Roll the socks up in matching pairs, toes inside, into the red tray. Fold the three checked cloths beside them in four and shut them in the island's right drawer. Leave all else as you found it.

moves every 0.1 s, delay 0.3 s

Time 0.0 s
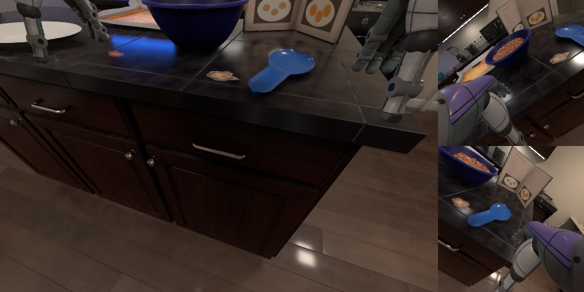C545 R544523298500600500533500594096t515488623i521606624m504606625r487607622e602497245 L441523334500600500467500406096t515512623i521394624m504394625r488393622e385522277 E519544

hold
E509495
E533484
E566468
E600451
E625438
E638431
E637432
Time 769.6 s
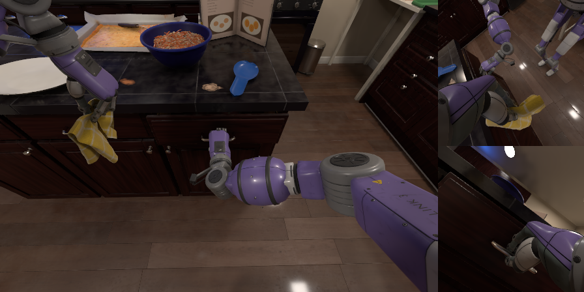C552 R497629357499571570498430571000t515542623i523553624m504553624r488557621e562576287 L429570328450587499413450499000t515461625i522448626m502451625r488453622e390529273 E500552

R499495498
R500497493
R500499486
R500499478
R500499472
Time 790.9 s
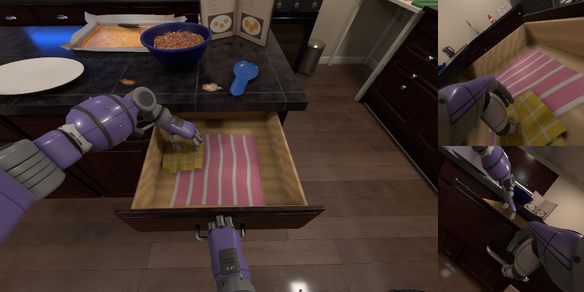C552 R500622274494593537486462591029t515525624i521569625m504569625r488569622e581600238 L471626348500600501400500496039t515480624i521426625m504426625r487425622e416564286 E500552

L499476495500495500500
L499477495500495499500
L498477494500495499500
L496476490499492500500
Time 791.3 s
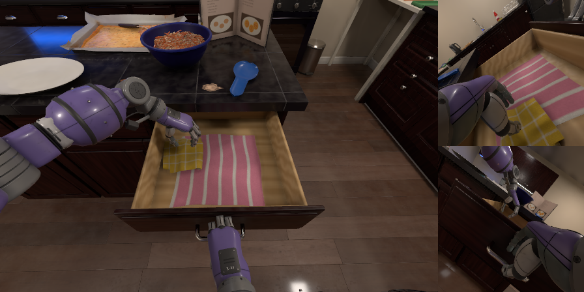C552 R500622274494593537486462591029t515525624i521569625m504569626r488569622e581600238 L471616346499600500401500489039t515480624i521426625m504426625r487425622e410560284 E500552

L494476485499488500500
Rm500501500 L493477483500486500500
L493477482500486500500
L493476482500486500500
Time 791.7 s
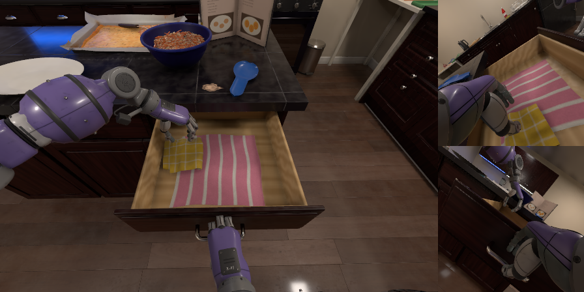C552 R500622274494593538486462591029t515525624i521569625m504569626r488569622e581600238 L470606342500600500403500477039t515480624i521426625m504426625r487425622e402557280 E500552

L492476482500486500500e479484483
L492477482499486499500
L493478483499486499500
L492481483500486500500
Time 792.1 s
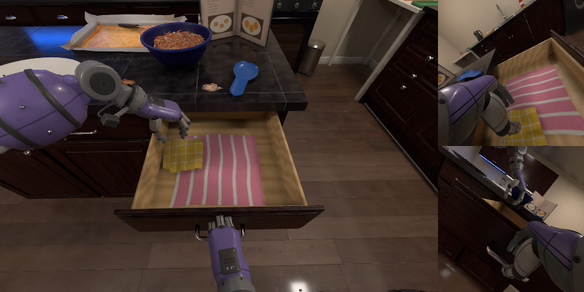C552 R500622274494593538486462591029t515525624i521569625m504569625r488569622e581600238 L466595334499600501410500457039t515480624i521426625m504426625r487425622e393551272 E500552

L491485483500486500500
L490488484499486500500
L490488484499486500500
L490488484500487500500
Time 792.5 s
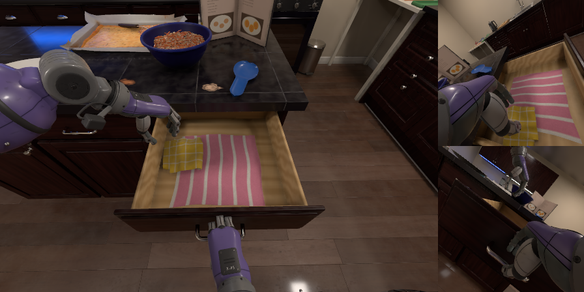C552 R500621274494593537486462591029t515525624i521569625m504569625r488569622e581600238 L463587327500600501420500440039t515480624i521426625m504426625r487426622e387546265 E500552

Rm501501500 L490489483500487500500
L490489484499486500500
L491489485499487500500
Rm500501500 L493493491500492500500
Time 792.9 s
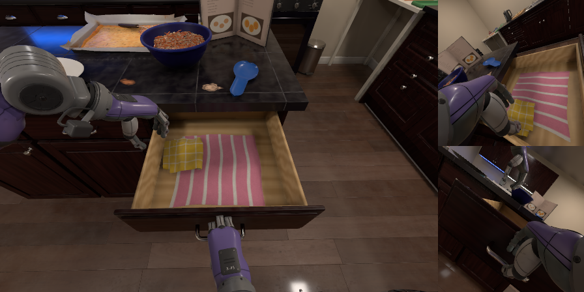C552 R500621274494593537486462591029t515525624i521569625m504569625r488569622e581600238 L459582320500600501434500425039t515480624i521426625m504426625r487426622e382542258 E500552

L497498496
hold
hold
Rm499501500 B499500500
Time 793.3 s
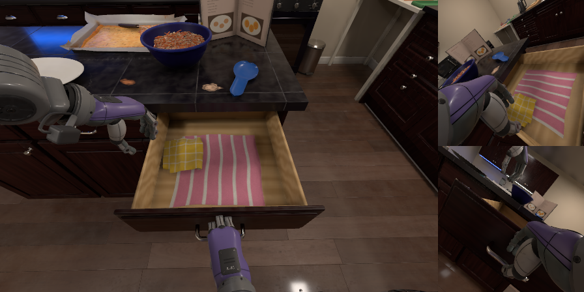C552 R500621274494593537486462591029t515525624i521569625m505569625r488569622e581600238 L456579316500600500444500417039t515480624i521426625m504426625r487426622e380540254 E500552

B490500500
B475500500
B463500500
Rm500499500 B460500500
B469500500
